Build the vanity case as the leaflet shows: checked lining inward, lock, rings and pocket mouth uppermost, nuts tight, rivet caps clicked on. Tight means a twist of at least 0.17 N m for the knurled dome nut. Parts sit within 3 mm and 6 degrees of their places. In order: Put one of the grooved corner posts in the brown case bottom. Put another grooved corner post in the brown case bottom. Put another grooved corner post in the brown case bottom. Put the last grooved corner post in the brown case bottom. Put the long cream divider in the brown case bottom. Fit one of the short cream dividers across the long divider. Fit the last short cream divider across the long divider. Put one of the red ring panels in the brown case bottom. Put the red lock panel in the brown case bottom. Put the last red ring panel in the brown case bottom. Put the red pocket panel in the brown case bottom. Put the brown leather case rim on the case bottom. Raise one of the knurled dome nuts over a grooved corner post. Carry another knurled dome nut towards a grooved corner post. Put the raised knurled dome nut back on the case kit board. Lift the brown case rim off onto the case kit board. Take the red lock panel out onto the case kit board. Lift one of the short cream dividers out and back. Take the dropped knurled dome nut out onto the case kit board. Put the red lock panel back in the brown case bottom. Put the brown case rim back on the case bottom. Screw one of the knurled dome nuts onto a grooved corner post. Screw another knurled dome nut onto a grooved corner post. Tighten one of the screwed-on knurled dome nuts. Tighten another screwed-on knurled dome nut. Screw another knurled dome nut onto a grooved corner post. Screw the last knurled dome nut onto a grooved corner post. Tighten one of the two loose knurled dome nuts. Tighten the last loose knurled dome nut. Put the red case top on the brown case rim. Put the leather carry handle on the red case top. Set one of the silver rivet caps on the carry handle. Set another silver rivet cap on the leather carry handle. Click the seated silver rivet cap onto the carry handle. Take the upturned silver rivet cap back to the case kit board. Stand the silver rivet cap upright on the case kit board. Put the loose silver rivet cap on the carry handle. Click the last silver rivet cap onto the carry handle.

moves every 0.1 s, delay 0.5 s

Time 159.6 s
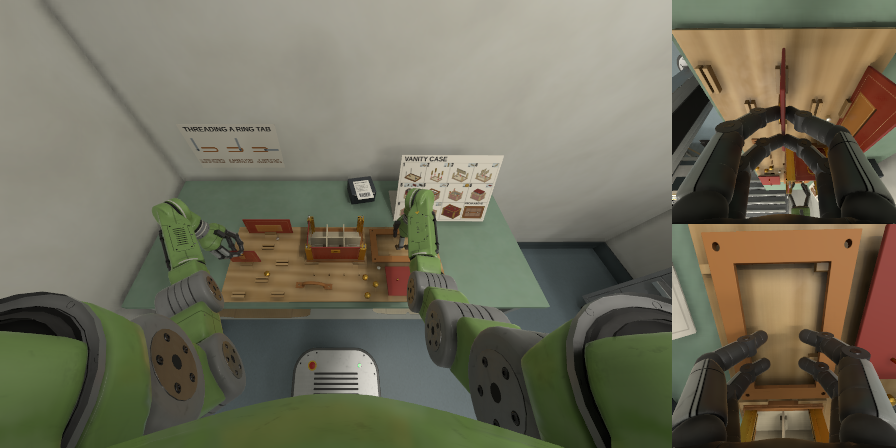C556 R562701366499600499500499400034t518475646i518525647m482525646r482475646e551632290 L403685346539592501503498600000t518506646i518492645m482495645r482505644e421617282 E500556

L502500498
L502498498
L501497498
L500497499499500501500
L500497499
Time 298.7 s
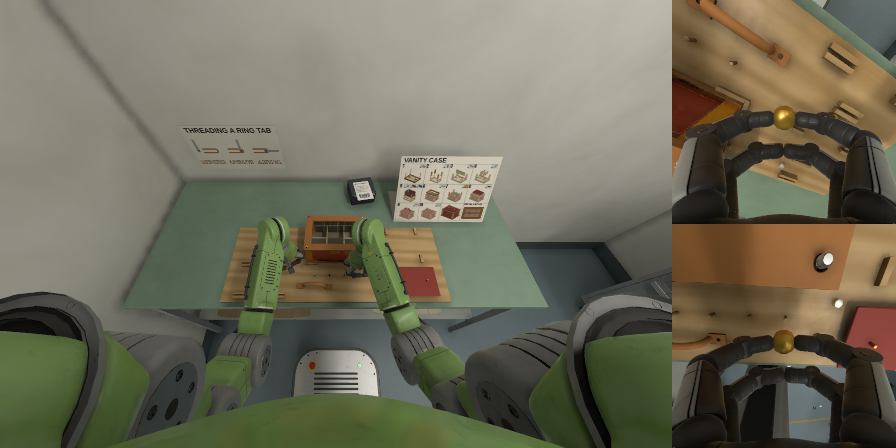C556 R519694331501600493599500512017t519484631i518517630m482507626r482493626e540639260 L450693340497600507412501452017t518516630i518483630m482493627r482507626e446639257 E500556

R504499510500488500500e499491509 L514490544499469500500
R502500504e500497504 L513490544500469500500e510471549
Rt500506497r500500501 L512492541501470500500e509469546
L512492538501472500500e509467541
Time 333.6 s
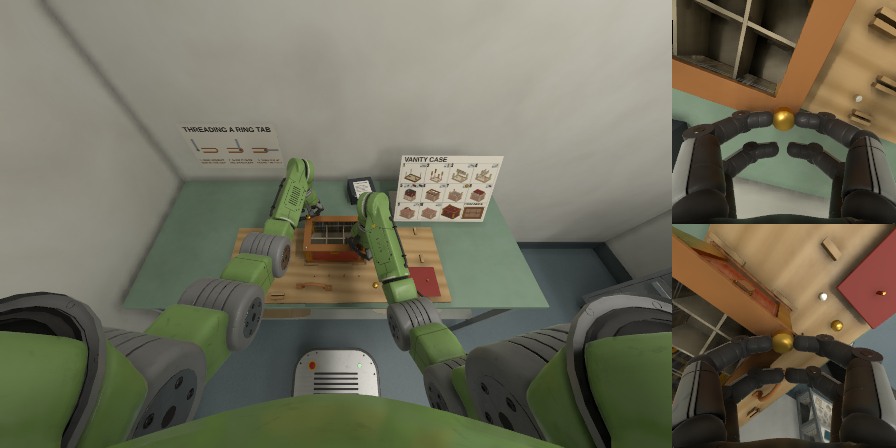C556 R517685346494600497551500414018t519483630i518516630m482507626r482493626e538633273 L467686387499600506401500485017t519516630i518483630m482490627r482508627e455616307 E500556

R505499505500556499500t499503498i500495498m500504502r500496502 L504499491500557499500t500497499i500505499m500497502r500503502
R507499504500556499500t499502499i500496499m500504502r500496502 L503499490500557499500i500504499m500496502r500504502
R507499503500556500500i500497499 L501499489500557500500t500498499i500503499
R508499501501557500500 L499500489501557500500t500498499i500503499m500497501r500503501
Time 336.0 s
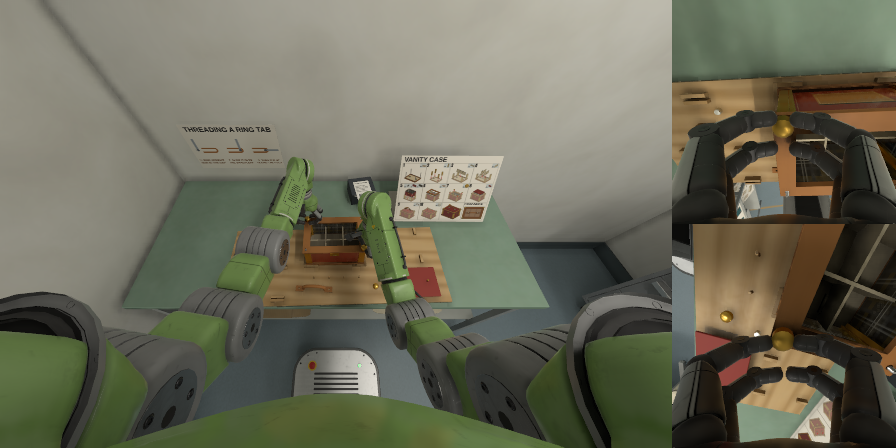C556 R526685350506600502465501594018t519482631i518516631m482509628r482491627e538637274 L467685379499600493600500495012t518513630i518485631m482486630r482514630e455610307 E500556

Rt500498499i500503499m500503500r500497500
Rt500496500i500505500m500505500r500495500
R500499499t500494501i500505500m500510502r500491502
Rt500498500i500503500m500509502r500491502
Rr500493503
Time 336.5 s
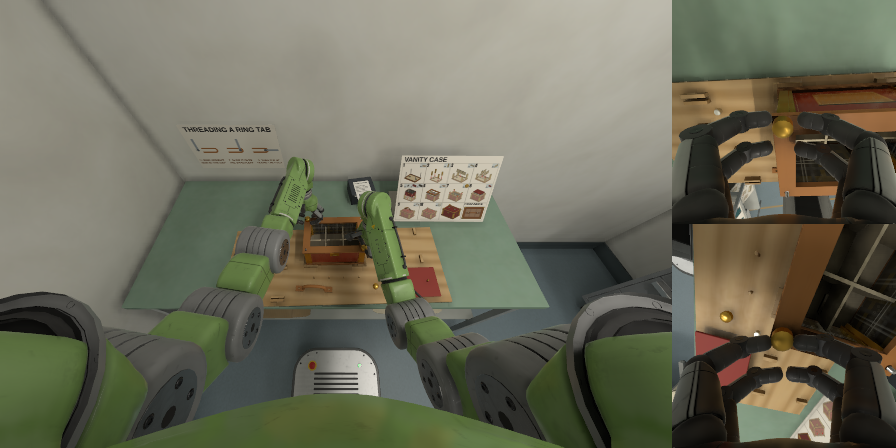C556 R526685350506600502465501594021t519481631i518517631m482510628r482490627e538637274 L467684379499600494600500495027t518522630i518478630m482479630r482521630e455610307 E500556

Rt500502499m500504501
Rm500502501r500498501
hold
Rm500501501r500499500
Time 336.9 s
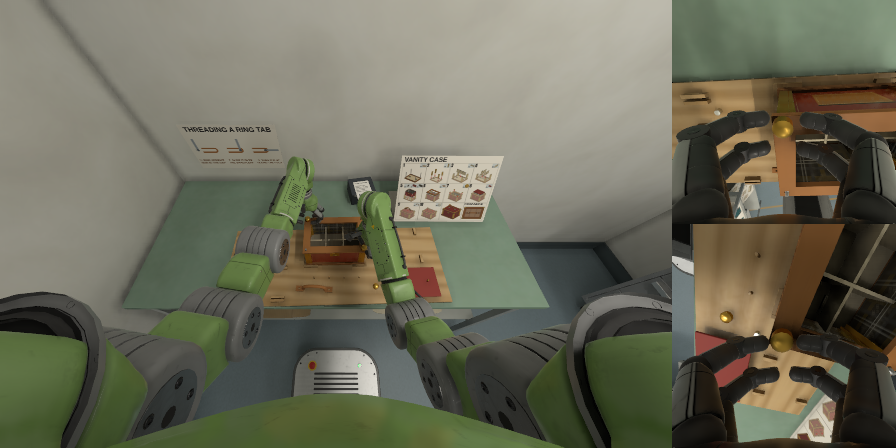C556 R526685350506600502464501593030t519476631i518522631m482516629r482484628e538637274 L467684379499600494600500495029t518523630i518478631m482478631r482522631e456610307 E500556

Rr500499500
R500498499
L500498498
R500498499 L500497498
R500497498 L499497499
L499497499
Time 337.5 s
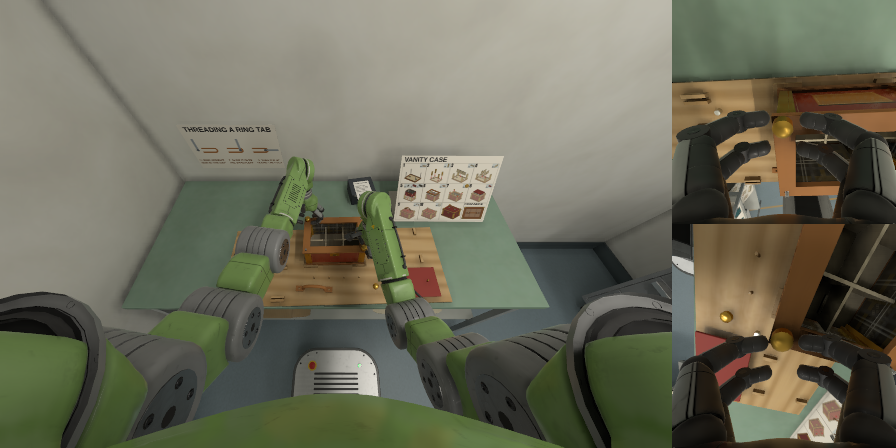C556 R526685350506600502464501593029t519477630i518522631m482522631r482478631e538637274 L467684379499600494600500495029t518523630i518478631m482478631r482522631e455610307 E500556

R500498499
hold
hold
hold
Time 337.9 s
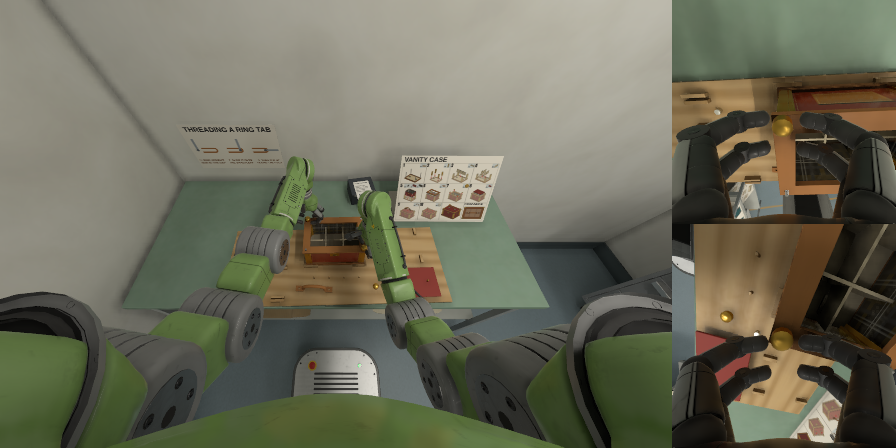C556 R526685350506600501464501593029t519477630i518522631m482522631r482478631e538637274 L467684379499600494600500495029t518523630i518478631m482478631r482522631e455610307 E500556

hold
hold
L501499499
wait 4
R500499499500496500500 L500499498500496500500
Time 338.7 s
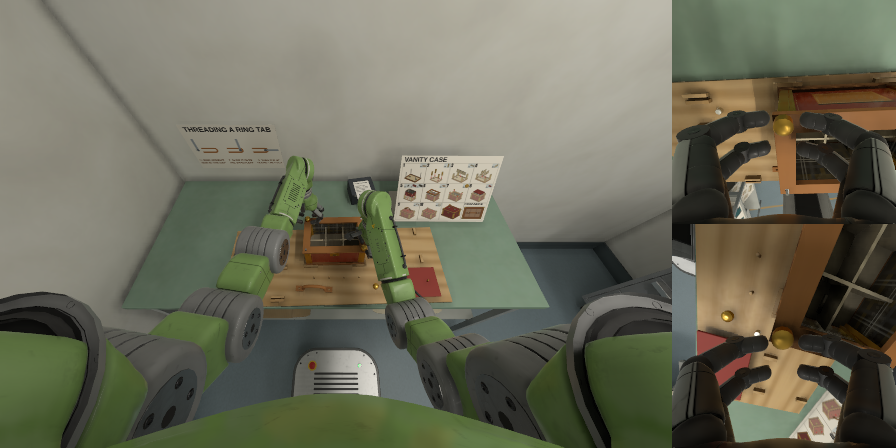C556 R526684350506600501464501593029t519477630i518522631m482522631r482478631e538637274 L467684379499600494600500495029t518523630i518478631m482478631r482522631e455610307 E500556

R498498501501483500500 L501499495500483500500
R497498503501469500500 L502499492500469500500
R496499502501462500500 L503501491500461500500
R495501501501460500500t500503500i500497500m500497500r500503500 L505503493500459500500t500496500i500503500m500503500r500497500
R495502502501460500500t500505500i500495500m500495500r500505500 L506503496500459500500t500494500i500505500m500505500r500495500
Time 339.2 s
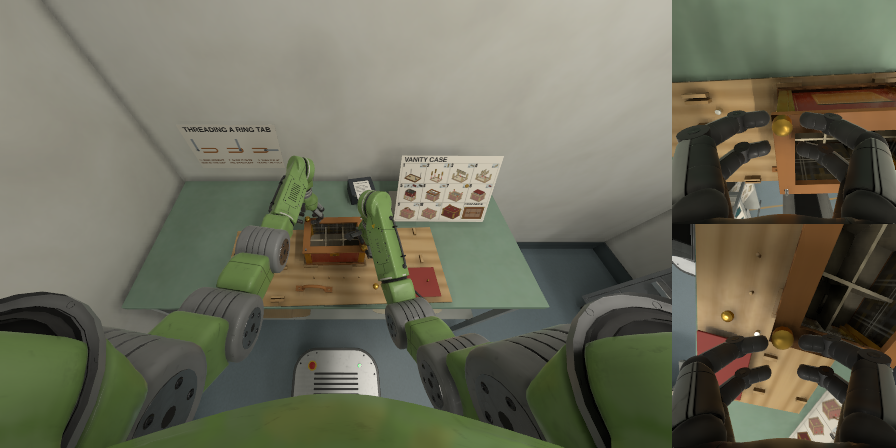C556 R526684350506600502463501593029t519477630i518522631m482522631r482478631e538637274 L467684379500600493600500497029t518523630i518478631m482478631r482522631e455610307 E500556

R495502502500462500500t500505500i500495500m500495500 L505502501500462500500
R497502501500477500500i500495500m500495500r500505500 L503502501500477500500t500496500i500505500m500505500r500495500
R499501500500496500500t500499500i500499500m500496500r500504500 L500501499500496500500t500502500i500501500m500501500r500499500
R502500497500520500500t500500499i500496498m500497498r500503498 L497500496500520500500t500499499i500504498m500504498r500496498
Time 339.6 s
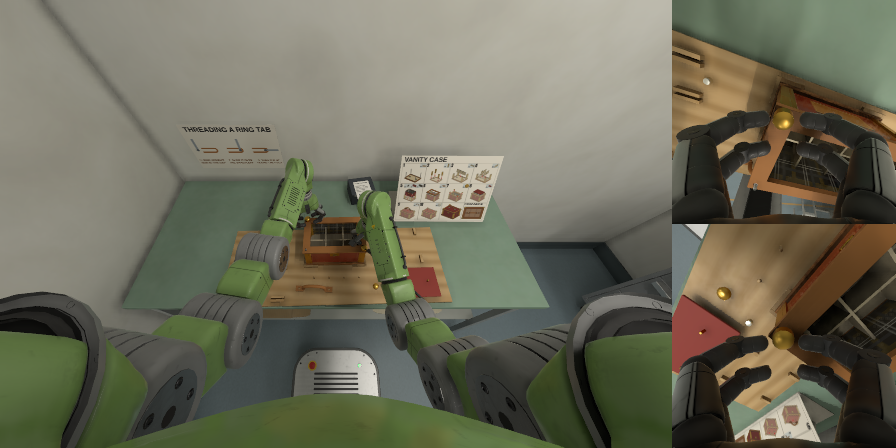C556 R524684351504600506422500562028t519478630i518522631m482522631r482478631e538637273 L469684377503600494588500547028t518522630i518478631m482478630r482522630e455614304 E500556

R505500495500539500500t500503498i500492496m500494497r500506497 L494500495500539500500t500497497i500508496m500507496r500493496
R506500494500548500500t500506497i500490495m500492495r500508495 L493499495500548500500t500494497i500510495m500509495r500491495
R506499494501550500500 L493499496500550500500i500508496m500506497r500494497
R505499493501550500500t500507497i500489495m500493497r500506497 L493499498500551500500t501492497i500510496m500505498r500495498
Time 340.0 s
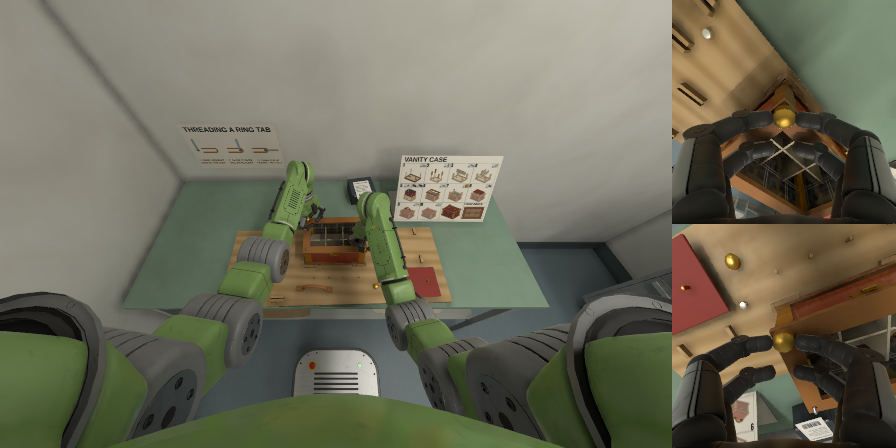C556 R523685352502600507406500533020t519482631i518518631m482516631r482484631e538637274 L470685377504600496568500574020t518518631i518482631m482484630r482516631e455615304 E500556

R504498492500551500500m500496499r500504499 L493498499500551500500
R503498491500551500500 L493498500500551500500t500492497m500503500r500497500
R501499492500547500500m500499500r500501500 L493499501500548500500
R501499494500530500500t500505498i500490496m500500501r500500501 L496499500500531500500t500494497i500510496m500500501r500500501
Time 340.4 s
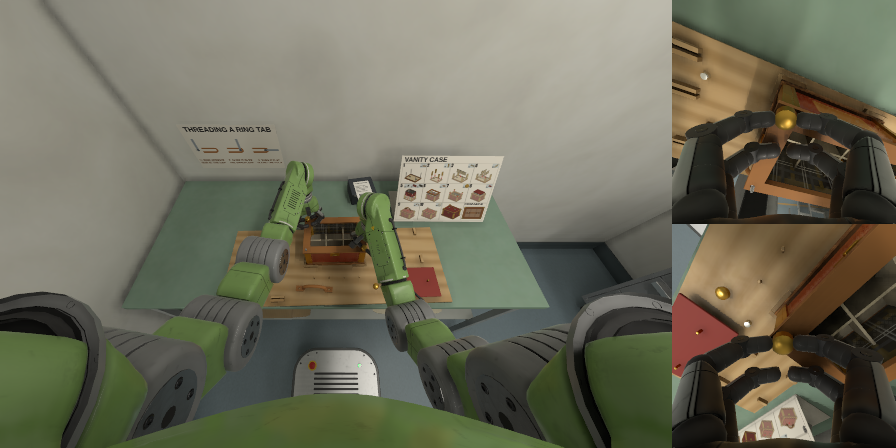C556 R525685350505600504444499583018t519482630i518516630m482509627r482491626e538638273 L467685376501600494598500519018t518518630i518484630m482491626r482509626e455614303 E500556

R501499497t500504498i500492497m500501501r500498501 Lt500495498i500508497m500499501r500501501
Rt500503499i500493498m500503502r500497502 Lt500496498i500507497m500497501r500503501
Ri500494498m500504502r500497502 L500499499500500500500t500497499i500505498m500496502r500504502
Rt499502499i500495498r500497502 Lt500498499i500504499m500496502r500504502
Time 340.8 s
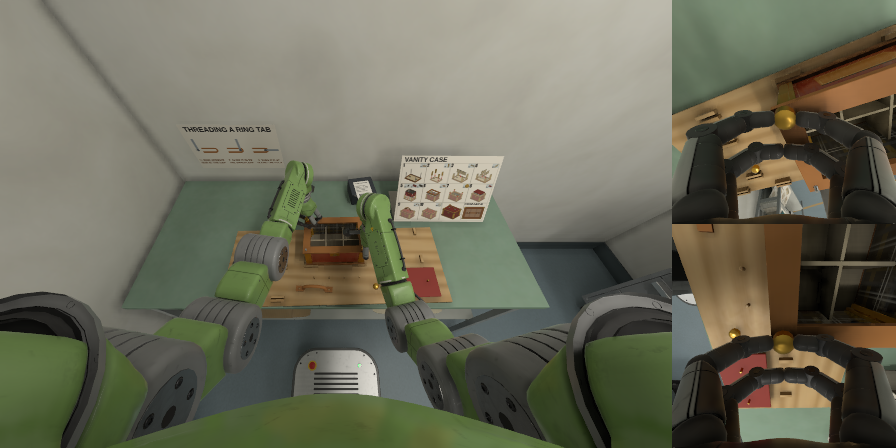C556 R526685347507600500505499600017t519483630i518517630m482506626r482493626e538638273 L465685376497600494589500455017t519517630i518484630m482493626r482507626e455612304 E500556

Rt500501499i500496499r500498501 Lt500498499i500503499
Rt500501500i500499500m500499500r500500499 Lt500499500i500501500m500501500r500499500
R500499499500496500500t501500500i500501500m500498499r500501499 L501499498500496500500t500500499i500499500m500502499r500498499
R501498501500481500500t500499500m500499499r500500499 L503498497500481500500t500501500m500501499r500499499
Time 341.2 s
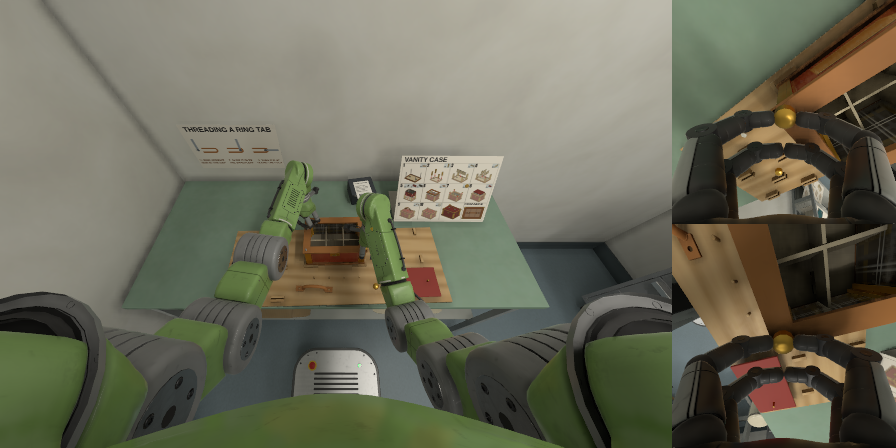C556 R526685347507600499522499597018t519483630i518517631m482509628r482491628e538638273 L464685377496600495580500440018t518518631i518484631m482491628r482509628e455611304 E500556

R501497504500465500500t500498499i500502499m500501499r500499499 L505497496500464500500t500502500i500498500m500499499r500501499
R499497506500456500500t500497500i500502500m500503500r500497500 L506497497500456500500t500502499i500498499m500497499r500503499
R498499506500454500500t500495500i500505500m500508501r500492501 L507498498500454500500t500505500i500495499m500492500r500508500
R497501505500453500500t500497500i500504500m500510502r500491502 L507500499500454500500m500490502r500510502
R497502504500457500500i500502500m500509502r500492502 L507502499500457500500t500501500i500497500
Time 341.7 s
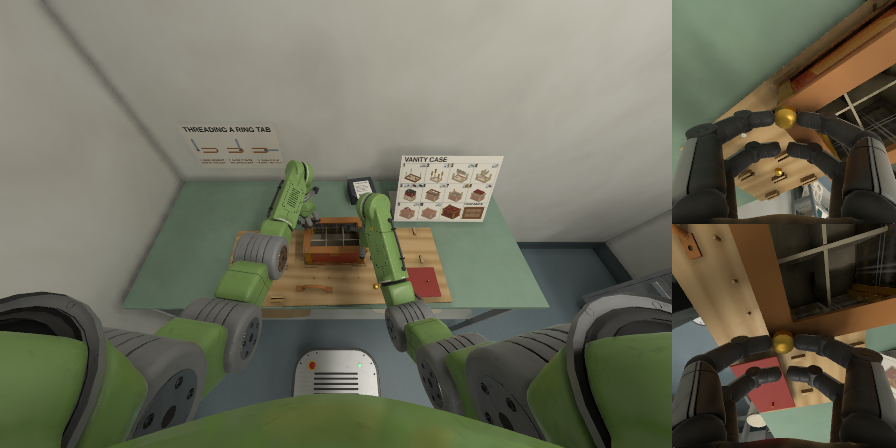C556 R526685347507600499517499599020t519482631i518518631m482509628r482490628e538638273 L464685377496600494583500444020t519519631i518482631m482490628r482510628e455612304 E500556

R497501502500473500500m500506501r500495502 L504502499500472500500m500494502r500506502
R499500500500490500500t500507500i500496499m500498501r500502501 Lt500492500i500503501m500502502r500498502
Rt500508501i500494500m500496501r500504501 Lt500494500i500505500
Lt500498500
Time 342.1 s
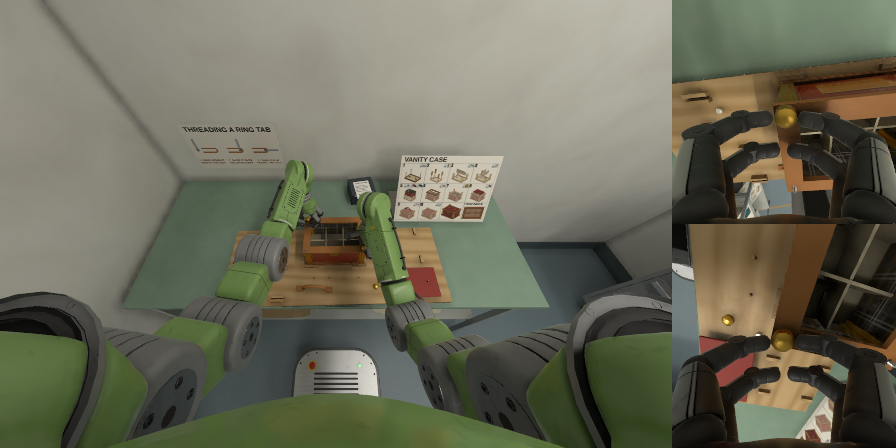C556 R525685350506600503455500589027t519478631i518521631m482514629r482485628e538638273 L467685376500600493600500505027t519523631i518479630m482486628r482514628e455613304 E500556

Rt499499500i500495500m500495500r500505500 Li500505500m500505500r500495500
Ri500500499m500495500r500505500 Li500505500m500505500r500495500
Ri500500499m500495500r500505500 Lt500501500i500502500m500505500r500495500
Rm500495500r500505500 Li500499500m500505500r500495500
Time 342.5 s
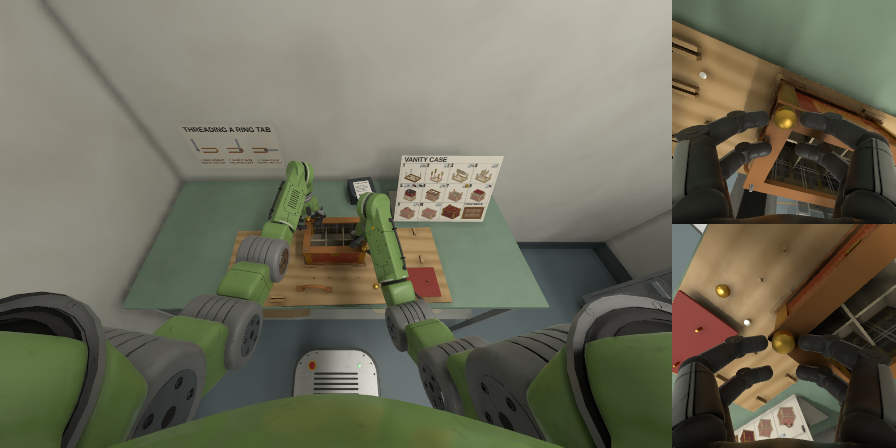C556 R525685351505600505428500569025t519480630i518521631m482519630r482481630e538637273 L468685376502600494593500537025t519520631i518479631m482480630r482520630e455614304 E500556

Rm500495500r500505500 Lm500505500r500495500
Rm500495500r500505500 Lm500506500r500494500
Rm500495500r500505500 Lm500506500r500494500
Rt500502500m500498500r500502500 Lt500498500i500501499m500503499r500497499
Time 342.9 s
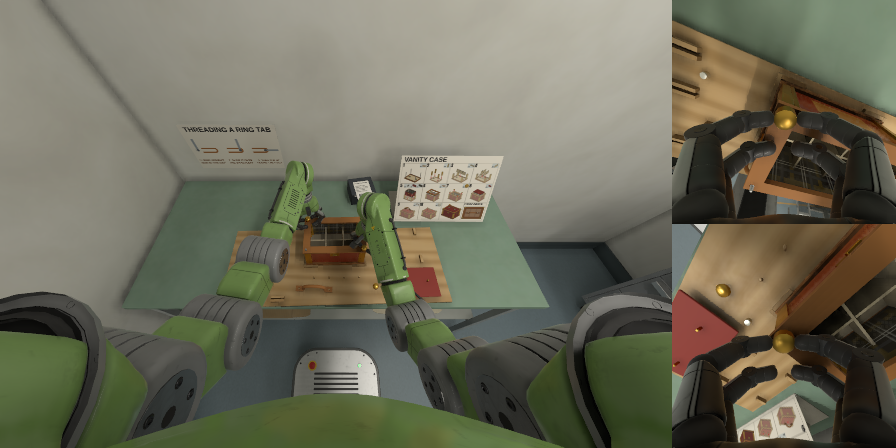C556 R525685351505600505428500570021t518481631i518518631m482513631r482486630e538637273 L468685376502600494593500537020t519520631i518484631m482486631r482514631e455614304 E500556

Rt500508497i500490496m500492495r500508495 Lt500492497i500510495m500508494r500492494
Rt500514493i500482490m500484488r500515488 Lt500486494i500518490m500515488r500485488
Rt501517490i500476485m500479483r500521483 Lt500483490i500523485m500521483r500479483
Lt500484491m500520485r500480485
